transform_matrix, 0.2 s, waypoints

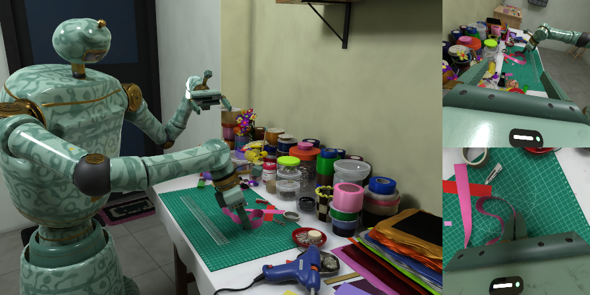R 695 -38 778, 38 12 -92, 45 -89 7, 2. L 450 324 1007, 66 -70 -29, -73 -68 -2, 110. Camera 942 -846 1252, -35 89 -29, 93 37 0
right matrix: 0.808 0.447 0.383 0.695 0.436 -0.892 0.121 -0.038 0.396 0.069 -0.916 0.778; gripper: 0.002
left matrix: 0.181 -0.732 0.657 0.450 -0.227 -0.681 -0.696 0.324 0.957 -0.024 -0.290 1.007; gripper: 0.110

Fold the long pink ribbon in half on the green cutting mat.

right matrix: 0.809 0.446 0.383 0.694 0.435 -0.892 0.121 -0.036 0.396 0.069 -0.916 0.778; gripper: 0.000
left matrix: 0.180 -0.732 0.657 0.450 -0.227 -0.681 -0.696 0.324 0.957 -0.024 -0.289 1.007
